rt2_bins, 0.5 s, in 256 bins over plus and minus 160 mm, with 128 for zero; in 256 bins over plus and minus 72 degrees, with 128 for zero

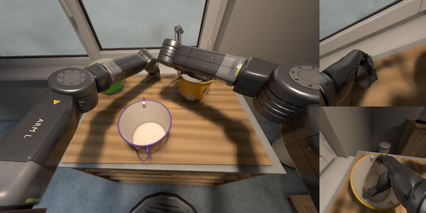R 714 -67 121, 57 -1 -82, -2 -100 0, 96, tips 12 -12 121, 21 120 114, 4 119 116, -12 123 110, -28 117 92. L 808 120 5, 6 -24 -97, -96 -26 0, 0, tips 18 -36 106, 20 -54 108, 6 -45 62, -11 -43 56, -22 -42 51. Base. Head 9 34. Camera 231 14 460, 61 12 -78, 14 -99 -4

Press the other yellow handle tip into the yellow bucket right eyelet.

0 123 133 129 128 128 184 0 128 128 128 128 128 128 128 129 127 128 128 128 128 128 128 114 107 172 130 129 102 255 128 128 128 128 128 128 128 128 128 128 128 128 128 128 128 128 128 128 128 128
